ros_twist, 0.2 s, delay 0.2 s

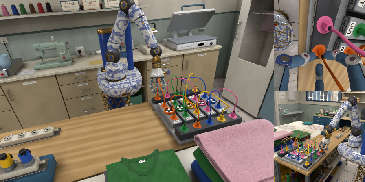R 339 227 91, 31 -9 -95, 89 -33 32, 22, tips 0 -18 143, 18 10 144, -17 10 144. Base. Camera 1201 -126 612, -85 21 -48, 28 96 -7

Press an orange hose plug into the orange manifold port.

twist: {linear: {x: -0.058, y: 0.055, z: 0.093}, angular: {x: 0.18, y: 0.59, z: 0.00}}
gripper: {position: 0.034}
thumb: {thumb_x: 0.000, thumb_y: -0.006, thumb_z: 0.003}
index: {index_x: 0.005, index_y: 0.004, index_z: 0.000}
middle: {middle_x: 0.000, middle_y: 0.000, middle_z: 0.000}
cmd_vel: {linear: {x: 0.000, y: 0.000}, angular: {z: 0.00}}
